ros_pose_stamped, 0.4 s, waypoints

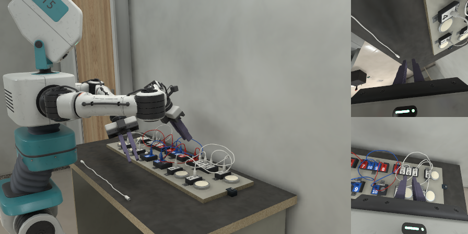R 554 -234 181, 58 -1 -82, 0 -100 2, 18. L 317 -200 128, -2 -64 -77, 92 -31 24, 19. Base. Camera -234 -1322 554, 55 81 -21, 82 -56 -3
right_pose: {position: {x: 0.5542, y: -0.2343, z: 0.1807}, orientation: {x: 0.953, y: 0.001, z: 0.304, w: 0.008}}
right_gripper: {position: 0.0185}
left_pose: {position: {x: 0.3173, y: -0.1995, z: 0.1282}, orientation: {x: 0.787, y: 0.514, z: -0.196, w: 0.280}}
left_gripper: {position: 0.0185}
base: {forward: 0.0000, left: 0.0000, turn_left: 0.000}

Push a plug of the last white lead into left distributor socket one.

right_pose: {position: {x: 0.5542, y: -0.2345, z: 0.1799}, orientation: {x: 0.953, y: 0.001, z: 0.303, w: 0.008}}
left_pose: {position: {x: 0.2627, y: -0.2494, z: 0.0931}, orientation: {x: 0.679, y: 0.598, z: -0.291, w: 0.311}}
